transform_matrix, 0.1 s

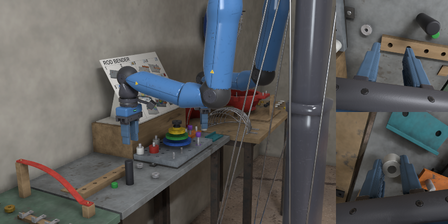R 448 -282 52, 0 0 -100, -64 76 0, 28. L 418 272 137, 1 0 -100, -10 99 0, 38. Base. Camera -472 1233 546, 58 -78 -23, -80 -59 -2
right matrix: -0.764 -0.645 0.004 0.448 -0.645 0.764 -0.002 -0.282 -0.002 -0.005 -1.000 0.052; gripper: 0.028
left matrix: -0.995 -0.103 0.007 0.418 -0.103 0.995 0.001 0.272 -0.007 0.001 -1.000 0.137; gripper: 0.038
base: 0.000 0.000 0.000

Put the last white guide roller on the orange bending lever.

right matrix: -0.674 -0.739 0.005 0.447 -0.739 0.674 -0.002 -0.268 -0.002 -0.005 -1.000 0.088; gripper: 0.000
left matrix: -0.995 -0.103 0.007 0.417 -0.103 0.995 0.001 0.272 -0.007 0.001 -1.000 0.137
